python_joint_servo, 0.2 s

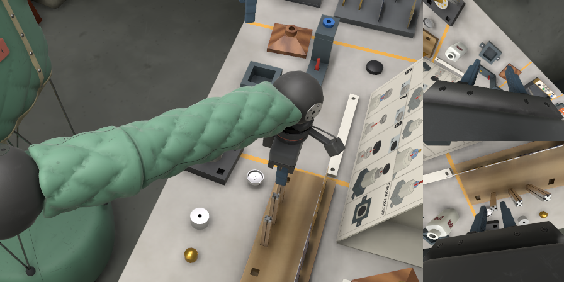R joints 120 31 -121 97 -66 74 57, 808 -113 916, 0 0 -100, -2 -100 0, 30. L joints 114 50 -92 117 -70 97 -86, 643 185 1041, 0 0 -100, -44 90 0, 56. Torso joints 481. Camera 886 -810 1873, -19 59 -78, 95 31 0
right.servo_j([2.090, 0.542, -2.104, 1.692, -1.156, 1.294, 0.992])
right.gripper.move(0.030)
left.servo_j([1.982, 0.868, -1.605, 2.046, -1.218, 1.691, -1.494])
left.gripper.move(0.056)
torso.move(0.481)

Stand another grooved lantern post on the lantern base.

right.servo_j([2.076, 0.542, -2.110, 1.698, -1.173, 1.275, 1.002])
